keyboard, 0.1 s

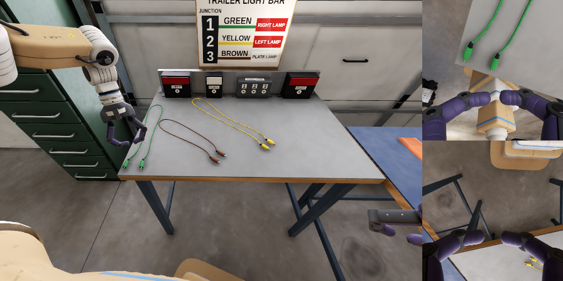R 298 301 81, 6 99 16, -94 0 35, 19, tips 0 -18 130, 0 17 130. L -266 415 384, 18 92 -34, 89 0 46, 10, tips 0 16 127, 0 -10 126. Base. Head 21 45. Camera 509, 0 71 70, 100 0 0

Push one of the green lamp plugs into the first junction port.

L> f2 e5 z5 thumb 0 3 3 index 0 -10 4
